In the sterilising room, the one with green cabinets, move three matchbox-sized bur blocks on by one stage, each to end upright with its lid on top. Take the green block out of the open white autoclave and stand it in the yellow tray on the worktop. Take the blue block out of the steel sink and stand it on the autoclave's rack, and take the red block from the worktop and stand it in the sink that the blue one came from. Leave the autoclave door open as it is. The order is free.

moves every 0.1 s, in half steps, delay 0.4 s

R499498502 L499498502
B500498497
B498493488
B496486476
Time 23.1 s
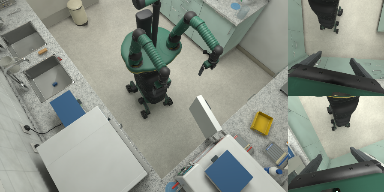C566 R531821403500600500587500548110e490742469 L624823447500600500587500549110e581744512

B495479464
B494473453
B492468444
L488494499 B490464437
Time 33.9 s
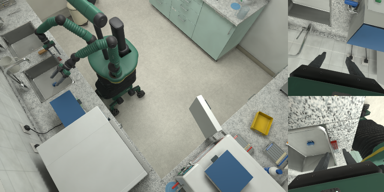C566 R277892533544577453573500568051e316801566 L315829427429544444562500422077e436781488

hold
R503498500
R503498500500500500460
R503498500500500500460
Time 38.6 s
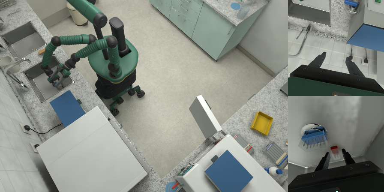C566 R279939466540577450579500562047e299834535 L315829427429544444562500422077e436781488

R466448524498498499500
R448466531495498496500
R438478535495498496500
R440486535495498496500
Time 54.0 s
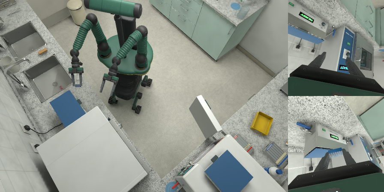C566 R363848425505557418600500506049e391781547 L430829399471544415595500468077e494781515

B474522566
B476520560
B478518554
B482516547
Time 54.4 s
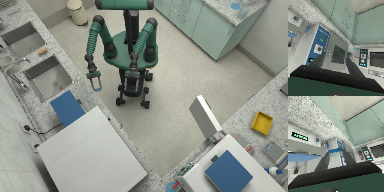C566 R407848417524557422596500529049e405781542 L478829408492544410600500492077e513781535

B485513538
B488510530
B492508522
B495505513
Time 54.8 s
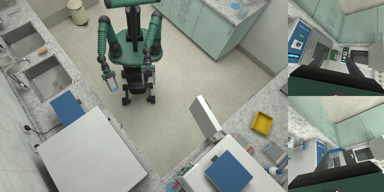C566 R440848418537557427589500546049e417781541 L512829422508544410600500510077e525781555

B499501505
B505499502
B511497504
B517495507
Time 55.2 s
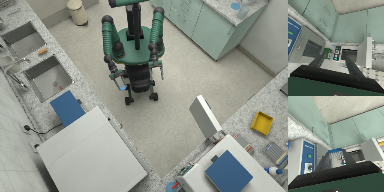C566 R456848421543557430585500553049e423781541 L527829431516543411598500518077e529781565

B524493510
B531492512
B537491515
B543490518
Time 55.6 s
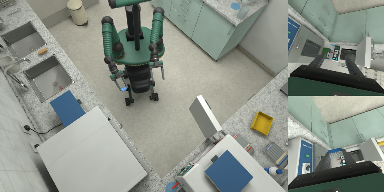C566 R457848419544557431584500554049e424781539 L528829430517543412598500519077e529781564

B548488520
B552487522
B557486524
B561485526
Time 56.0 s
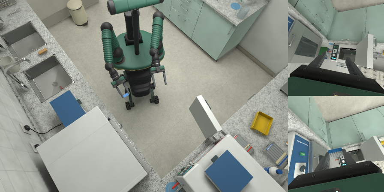C566 R463848402547557433582500558049e424781523 L533829416521543412597500524077e528781553

B563485527
B565484528
B568484528
B569484529
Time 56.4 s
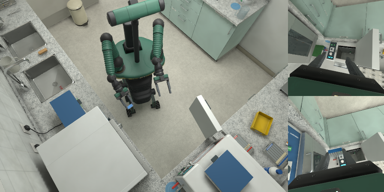C566 R473848376552557436577500563049e426781496 L542829395527543414595500530077e528781532

B569484529
B569483529
B568484529
B566484528
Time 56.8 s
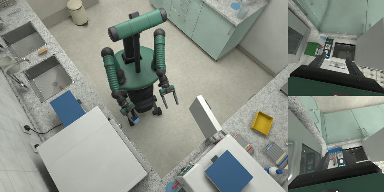C566 R488848346557557441572500570049e430781461 L555829371535543417592500538077e529781507

B563485527
B560485525
B557486524
B553487522
